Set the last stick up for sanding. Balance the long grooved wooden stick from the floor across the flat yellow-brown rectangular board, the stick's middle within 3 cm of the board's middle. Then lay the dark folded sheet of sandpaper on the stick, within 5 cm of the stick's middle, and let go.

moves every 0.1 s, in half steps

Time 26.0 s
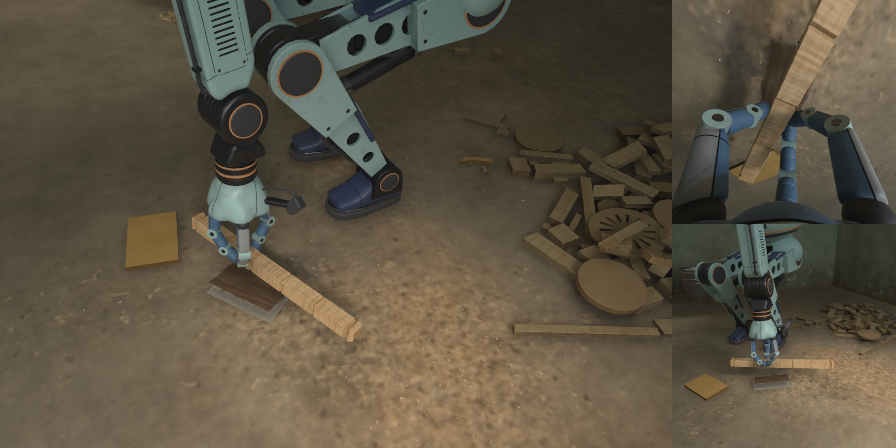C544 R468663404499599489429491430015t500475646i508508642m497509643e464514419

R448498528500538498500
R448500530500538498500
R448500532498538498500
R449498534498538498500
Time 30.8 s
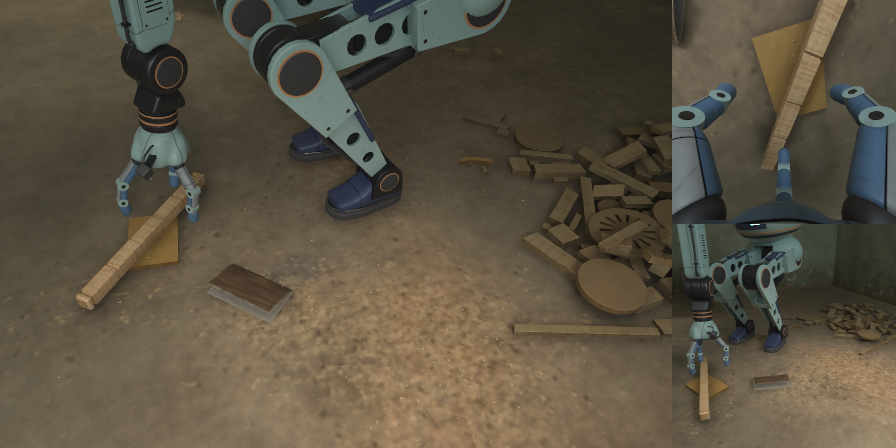C544 R432665434492599489417500555126t500428647i561535648m439535648e443516446

R544492450494550495500i510506499m490506499
R544496448491550493500t500495500
R544498446493548493500
R546500446493548493500t500499499
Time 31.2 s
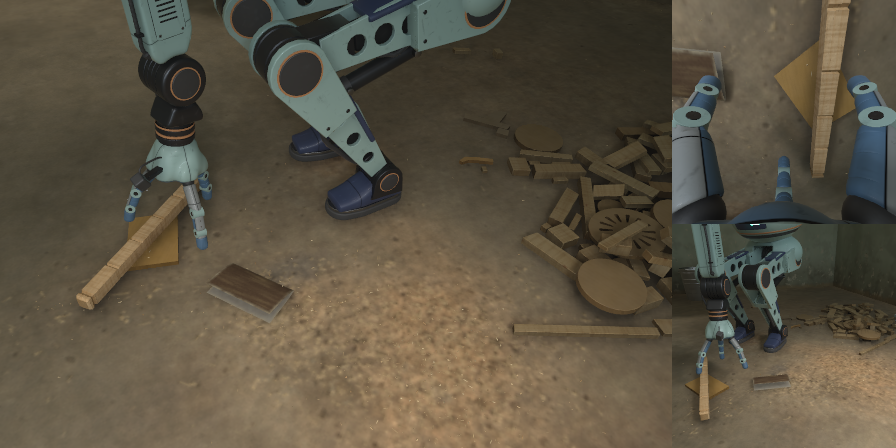C544 R441664423493599487442507582142t500417647i571541646m429541647e448515437

R544500448492550495500t500501500
R544502448492550495500
R544502448491548493500
R544502448491548493500
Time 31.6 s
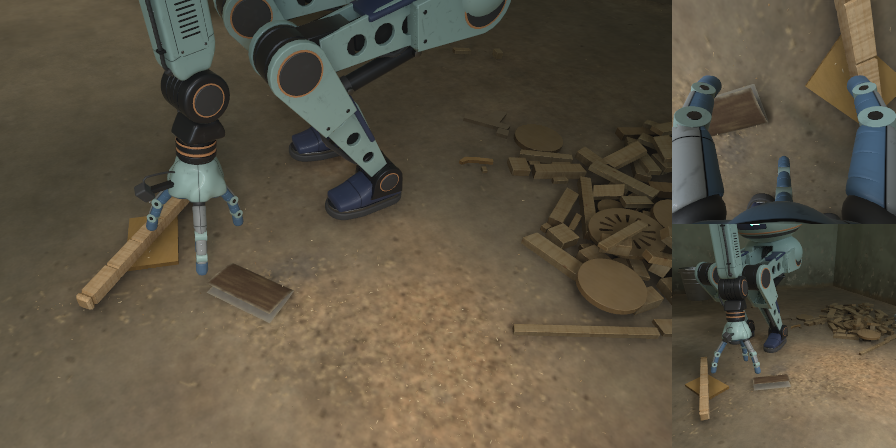C544 R451664412492598484477514596142t500418647i571541646m429541647e454516429

R544502448491548493500
R544500448491548493500
R544500448491550493500
R542502450489548493500
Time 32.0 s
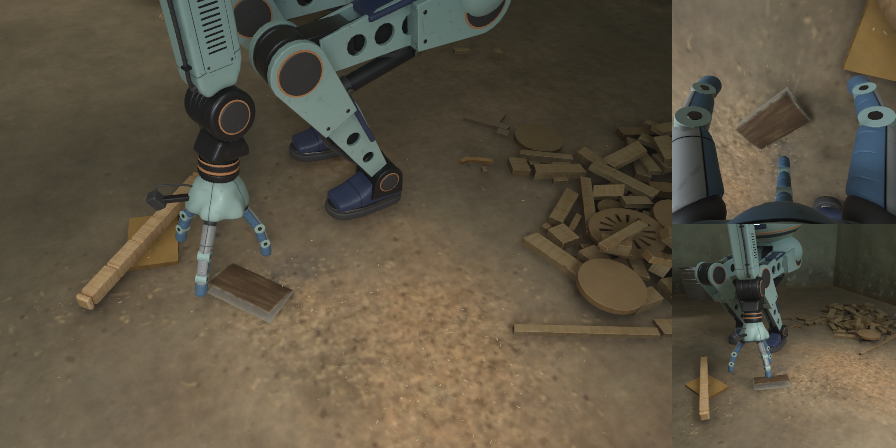C544 R460664401491598481514520597142t500418647i571541646m429541647e463516422

R538502453490544495500
R533500459492536495500
R526500470494528495500
R515500483496516496500
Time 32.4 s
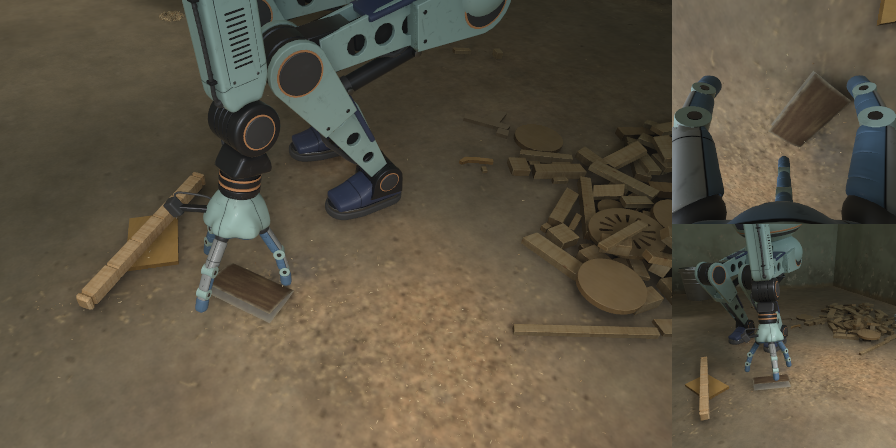C544 R468664392489597477541525588142t500418647i571541646m429541647e470517417

R505500494498506500500
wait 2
R500500500
Rt500497499i502501499m498501499
Rt500489494i509505495m491505495
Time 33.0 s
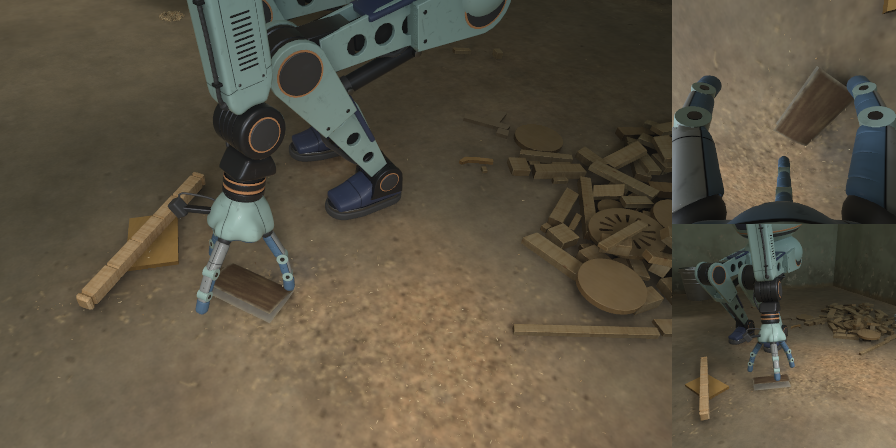C544 R468664391489597477543526586142t500418647i571541646m429541646e471518417

Rt500480487i518510488m482510488
Rt500478483i521512484m479512484
Rt500484487i516509487m484509487
Rt500492492m491505492
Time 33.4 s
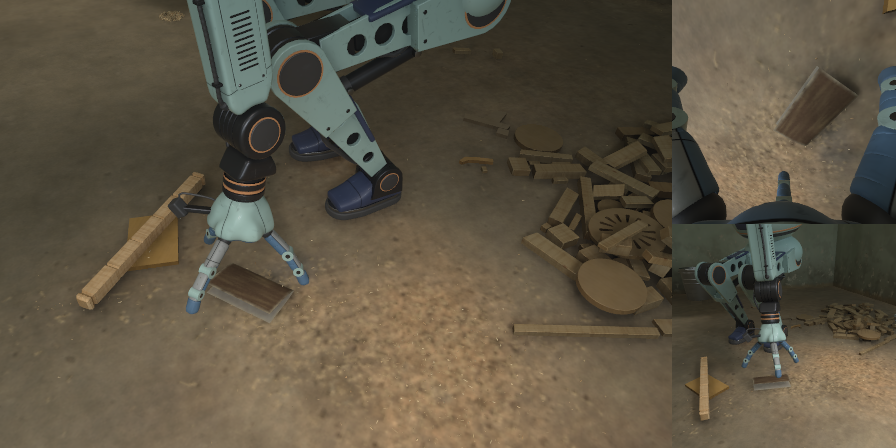C544 R468664391489597477543526586142t500394630i592553632m408553632e471518417

hold
hold
R500516500t500502501i498499501m502499501
R498532500t500512510i489494508m511494508
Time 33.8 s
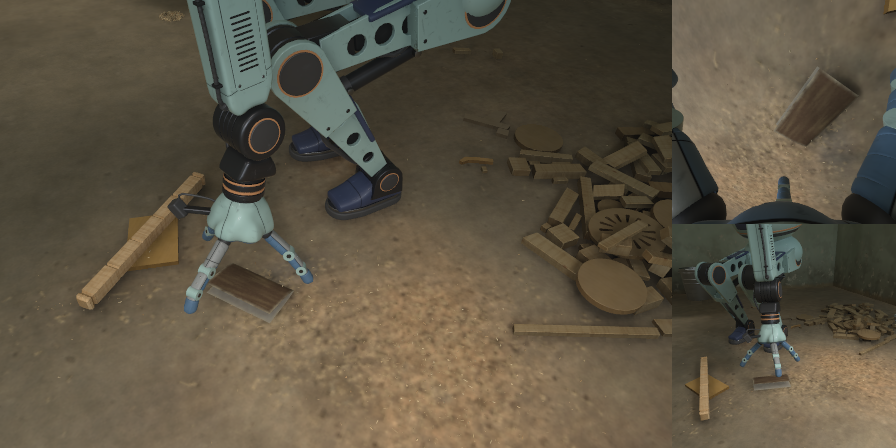C544 R468666391489597477543526586142t500392627i595554629m405554629e471519417

R498540500t500512511i489494508
R498540498t500512510i489494508m510494508
R500536500t500506504i492495506m508495506
R500528500t500502501i497498503m504498503
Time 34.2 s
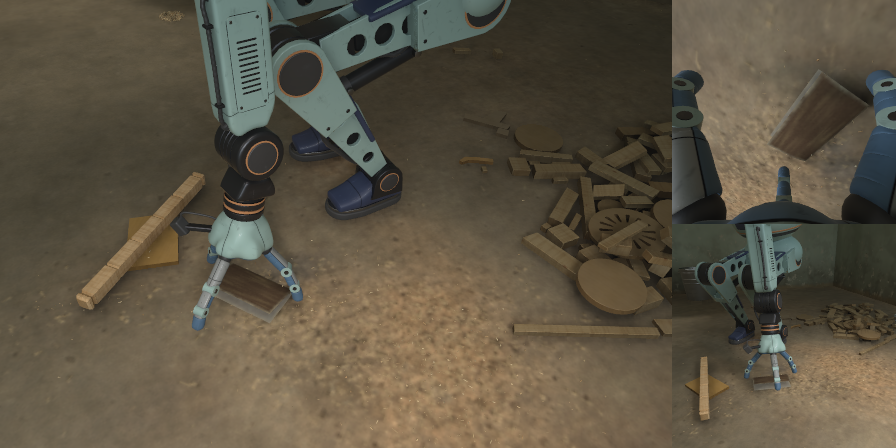C544 R468674391489597477543526586142t500406639i582547639m418547639e476528423

R500516500t500503501i497498502m504498502
Rt500503502
Rt500501500i496498502m504498502
Rt500502502i496498503m503498503
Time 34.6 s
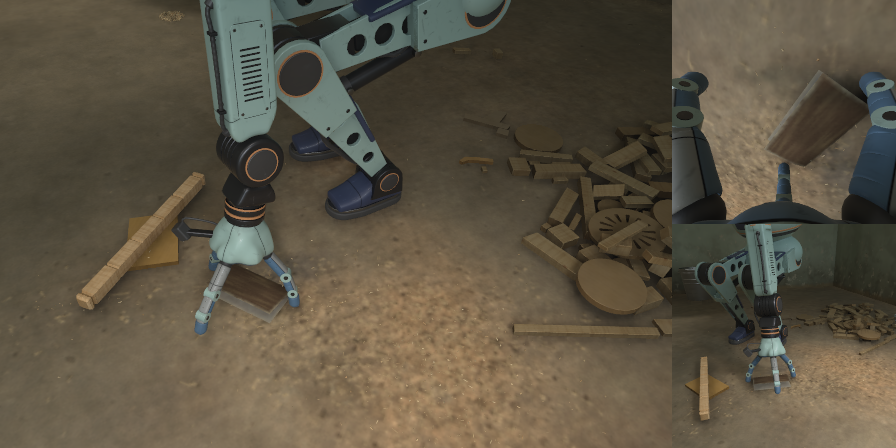C544 R468676391489597477543526586142t500409641i579545641m422545641e477530424

Rt500510506i491495506m508495506
Ri491495505m509495505
Rt500510504i490494503m511494503
Rt500508501m508495501
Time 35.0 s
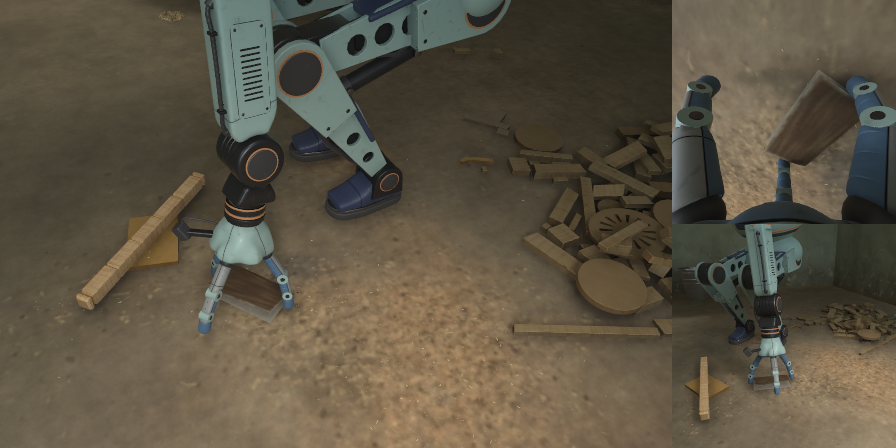C544 R468676391489597477543526586142t500419646i569540647m431540647e477530424

Ri496498500
Rt500504500i498499500
Rt500497501i494497501m505497501
Rt500499500i499499500m501500500
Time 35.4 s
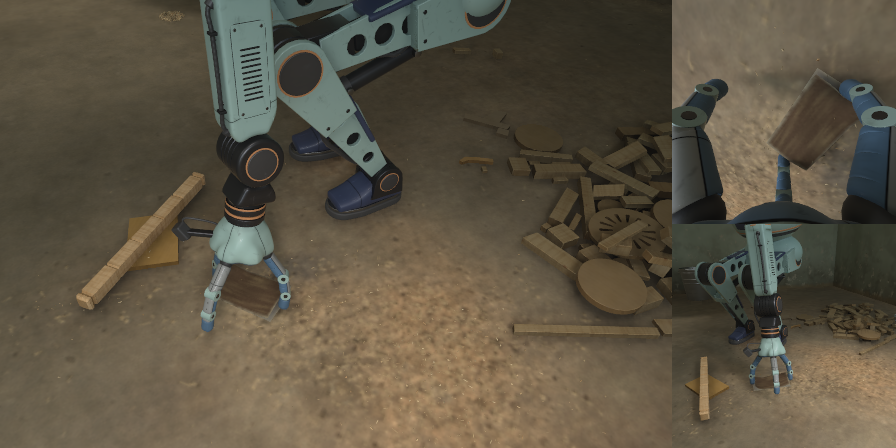C544 R468676391489597477543526586133t500424647i564537647m436536647e477530424

Rt500501500i498499501m502499501
Rt500504500m502499501
Rt500501500i498499500m502499500
Rt500501500i497498500m503499500
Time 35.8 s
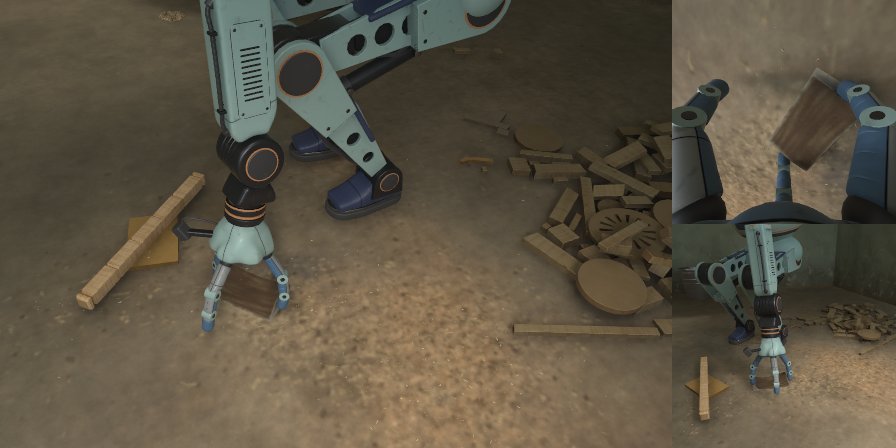C544 R468676391489597477543526586129t500426647i562536647m438535648e477530424

Rt500500499i502501499m498502499
Ri503502499m497502499
Ri503502499m496502499
R500502500i501501500m499501500
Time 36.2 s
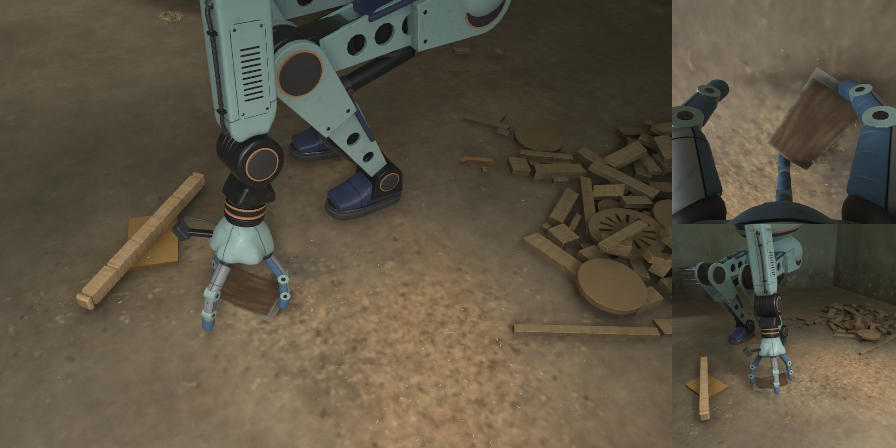C544 R468676391489597477543526586132t500426646i564537646m436537646e477530424

hold
hold
hold
hold
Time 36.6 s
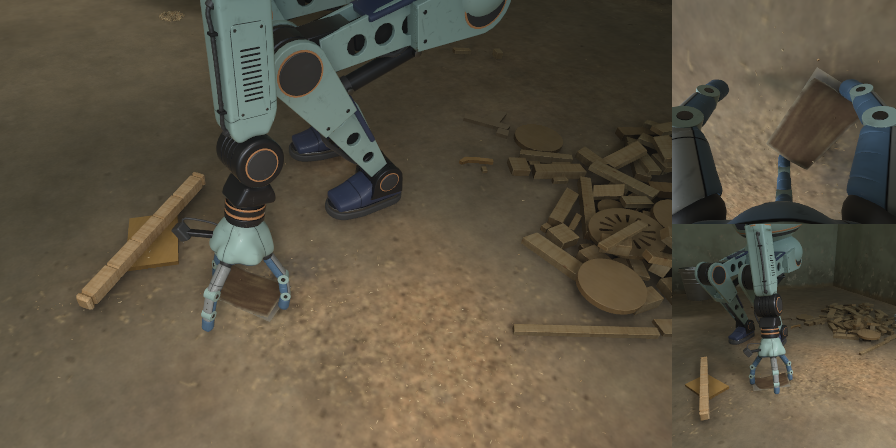C544 R468676391489597477543526586133t500426646i565537647m436537647e477531424

hold
hold
hold
hold
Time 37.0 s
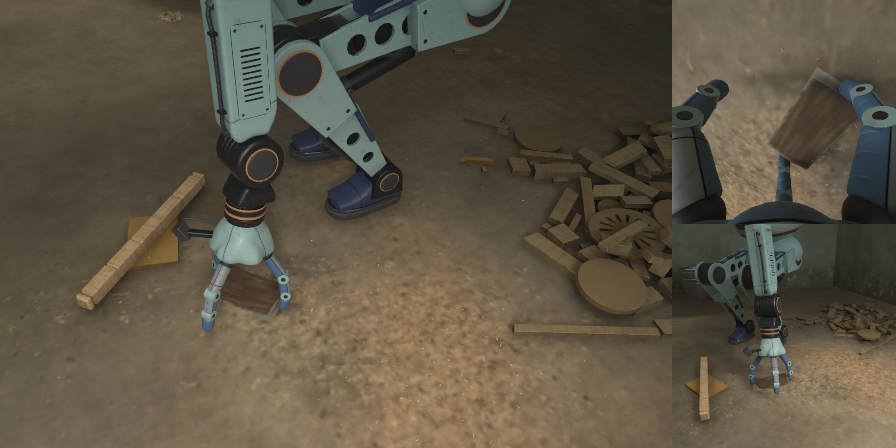C544 R468676391489597477543526586133t500426646i564537647m436537647e477531424

hold
R500490500502500502500
R500478498504500502500
R500466498506498504500
